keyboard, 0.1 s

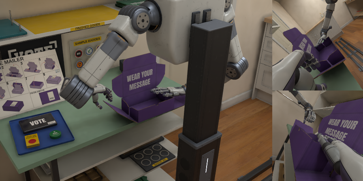R 160 937 1598, -59 75 -29, -77 -64 -7, 30, tips 56 104 74, 27 144 97, 4 153 102, -18 145 97, -40 123 85. L -151 819 1408, 31 92 23, -73 39 -56, 46, tips 15 -16 125, 21 -77 126, 4 -77 125, -12 -77 121, -28 -80 109. Base. Camera 1766, 0 47 88, 100 0 0

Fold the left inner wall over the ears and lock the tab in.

R> z2 L> a4 f11 s4 i3 l3
